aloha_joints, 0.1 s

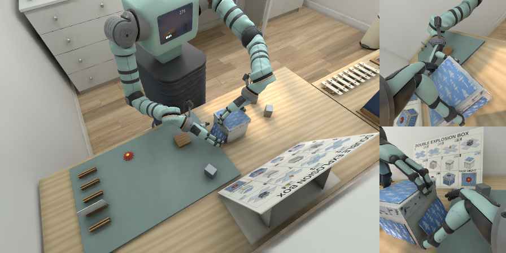R joints 13 13 -2 107 57 -60 51, 521 -144 45, 22 77 -60, 97 -23 6, 81, tips 13 -19 99, 18 98 99, 4 98 100. L joints 74 16 -48 58 114 -88 -29, 535 -63 95, -1 0 -100, 18 98 0, 81, tips 13 22 96, 18 -102 97, 4 -100 98. Torso joints 239. Base. Camera 850 -494 740, -49 34 -80, 63 77 -7
[1.294, 0.274, -0.843, 1.012, 1.981, -1.531, -0.511, 1.00, 0.013, 0.022, 0.096, 0.018, -0.102, 0.097, 0.004, -0.100, 0.098, 0.220, 0.223, -0.028, 1.862, 0.989, -1.055, 0.893, 1.00, 0.013, -0.019, 0.099, 0.018, 0.098, 0.099, 0.004, 0.098, 0.100, 0.239, 0.000, 0.000, 0.000]

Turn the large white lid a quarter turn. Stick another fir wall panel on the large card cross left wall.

[1.294, 0.272, -0.843, 1.008, 1.980, -1.530, -0.513, 1.00, 0.012, 0.021, 0.097, 0.017, -0.099, 0.098, 0.004, -0.099, 0.098, 0.219, 0.224, -0.029, 1.860, 0.990, -1.052, 0.889, 1.00, 0.013, -0.019, 0.098, 0.018, 0.098, 0.099, 0.004, 0.099, 0.100, 0.239, 0.000, 0.000, 0.000]
